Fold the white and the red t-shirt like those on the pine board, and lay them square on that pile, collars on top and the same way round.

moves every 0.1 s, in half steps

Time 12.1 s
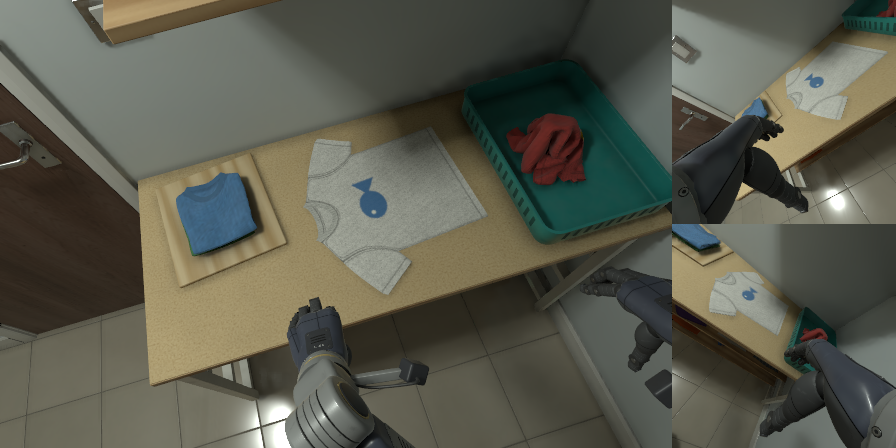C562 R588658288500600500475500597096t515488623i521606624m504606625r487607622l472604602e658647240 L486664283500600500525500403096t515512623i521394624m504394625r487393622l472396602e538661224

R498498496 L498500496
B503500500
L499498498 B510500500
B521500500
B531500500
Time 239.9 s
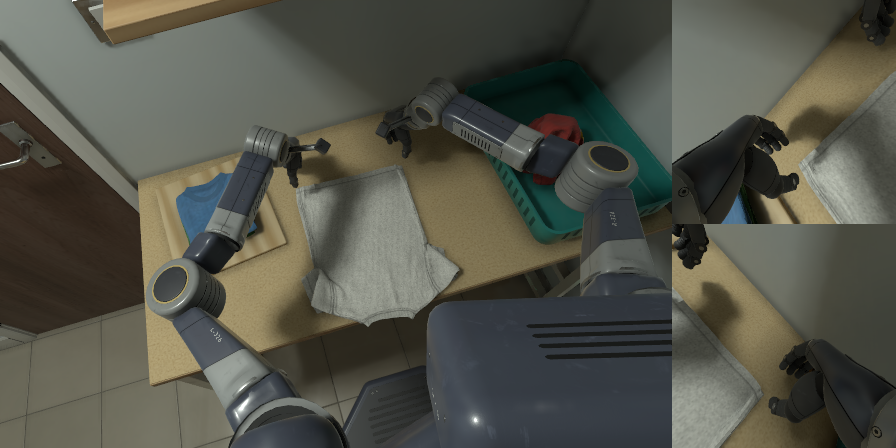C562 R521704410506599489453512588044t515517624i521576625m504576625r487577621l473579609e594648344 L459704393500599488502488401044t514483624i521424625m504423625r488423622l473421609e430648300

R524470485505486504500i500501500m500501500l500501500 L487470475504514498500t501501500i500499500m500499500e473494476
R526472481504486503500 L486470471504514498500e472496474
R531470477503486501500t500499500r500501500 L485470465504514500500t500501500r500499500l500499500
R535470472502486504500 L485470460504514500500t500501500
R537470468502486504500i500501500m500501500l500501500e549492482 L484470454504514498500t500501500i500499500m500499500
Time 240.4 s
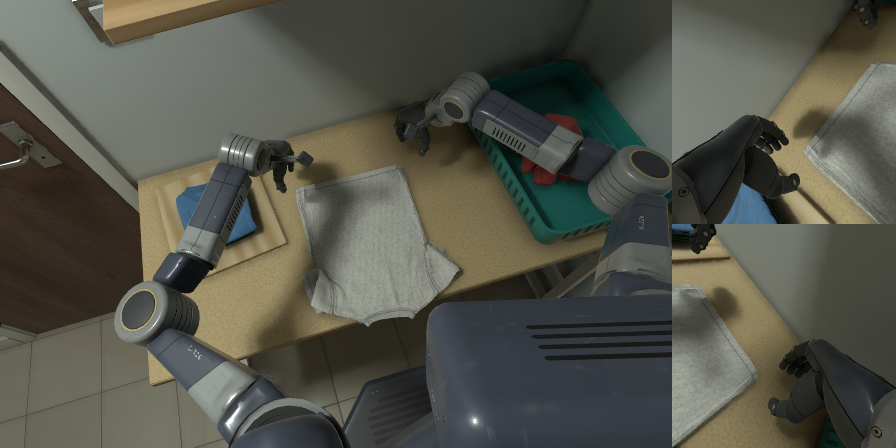C562 R530695404503600494441507580046t515516624i521577625m504577625r487578621l472580609e606648340 L454695384499600493487493401046t515484624i521423625m504423625r488422622l473420609e421647291

R540470465504486503500 L484470450504514498500r500499500
R544470460504486503500t500499500r500501500 L485470442504514500500t500501500l500499500
R548470454502486504500 L485470435504514500500
R549470448502486504500i500501500m500501500l500501500 L483470432504514498500t500501500i500499500r500499500e469502439
R554470444503488501500 L483470427504514498500e470496437
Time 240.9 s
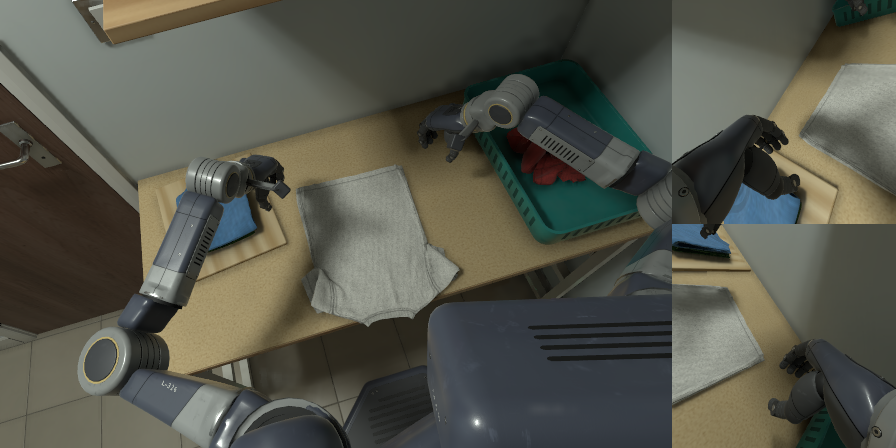C562 R543687392501600498430502572048t515515624i521578625m504578625r487579621l472581610e623647331 L449687367500600498474497404048t515485624i521422625m504422625r488421622l473419609e411648275

R554472444503488501500t500499500r500501500 L484472424504512498500t500501500m500499500l500499500
R549474444501488502500e550502454 L486476428502510499500
R540478453501490502500e540498460 L490480439502510499500
R531484465501492502500e528500469 L493486454502508499500
R520492478 L495492471
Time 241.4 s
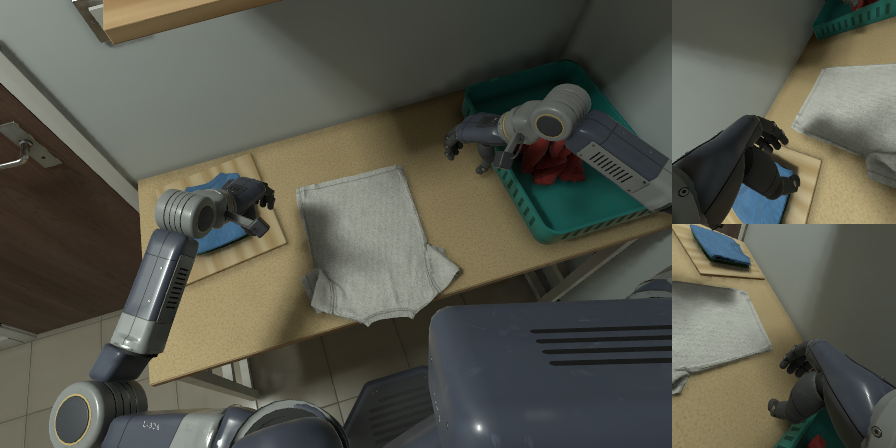C562 R554681379500600500424500565049t515515624i521579625m504579625r487580621l472582610e636648319 L446682351500600501465501406049t515485624i521421625m504421625r488421621l473418609e406649258

L498496488
R501500497
hold
hold
R493498490500498500500 L501498502500502500500
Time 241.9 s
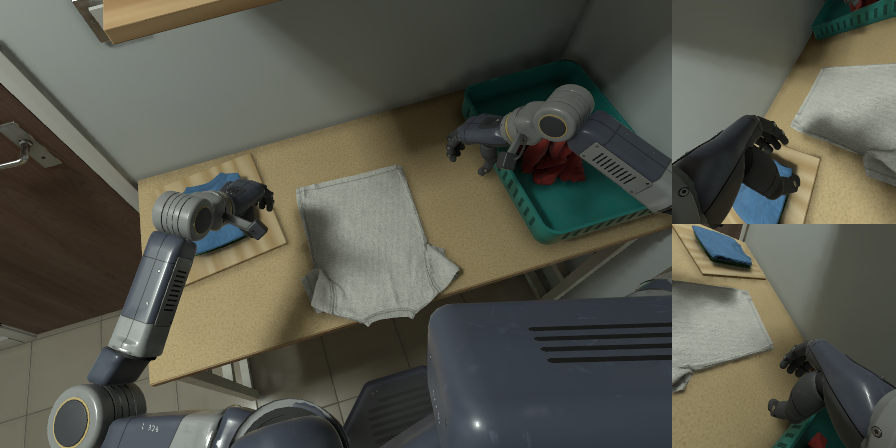C562 R554681379500600500424500565049t515515624i521579625m504579625r487580621l472582610e637648318 L446681351500600500465500406049t515485624i521421625m504421625r488421621l473418609e406649257

R482498480500496500500 L500498504500504500500
R469500472500494500500 L499500507500506500500
R460500465500490500500 L501502511500506500500l500501500
R452502458500488500500 L503502514500508500500
R446504452500488500500t500502500r500499500l500499500e484494520 L502504517501510502500m500501500
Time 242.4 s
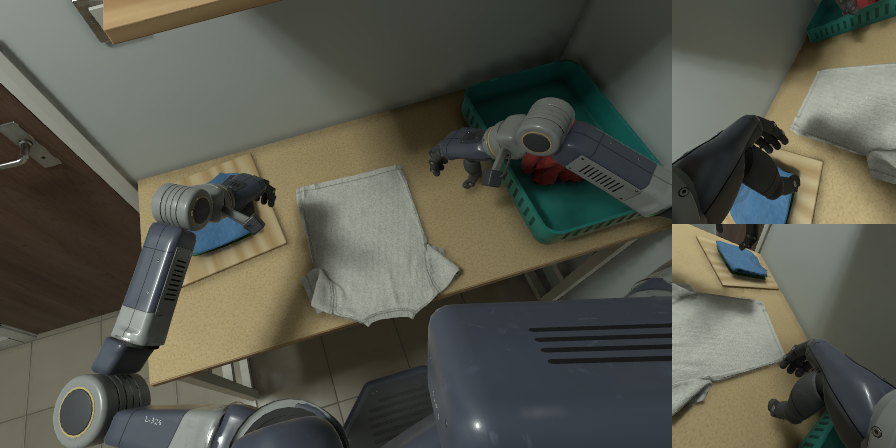C562 R544682370500600500419500558049t515515624i521579625m504579625r487580621l472582610e634648321 L446682354500600500459500409049t515485624i521421625m504421625r488421621l473419609e407649260

R445504450500488500500t500501500 L502506517501510502500
R446504452500486500500 L505508518500510500500t500499500r500501500
R447506454500486500500i500499500m500499500 L506508519500510500500i500501500
R446508454501488502500t500501500i500500501 L506510519500510500500i499500500l500501500
R446508454501488502500i500499500e469502526 L506510519500510500500i500501500
